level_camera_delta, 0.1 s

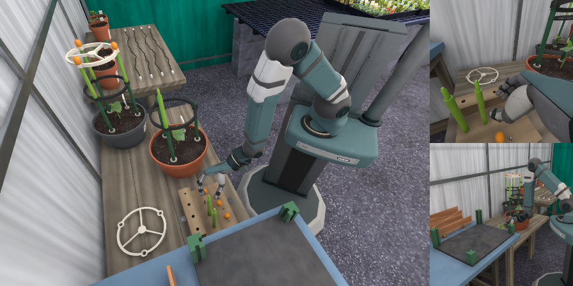R -16 709 385, -21 77 -60, -94 0 33, 32, tips 15 23 125, 24 70 125, 6 70 125. Base. Camera 813, 1 74 67, 100 -1 0

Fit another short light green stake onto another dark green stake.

R506518487500496500499t500500500m500501500 B500500500
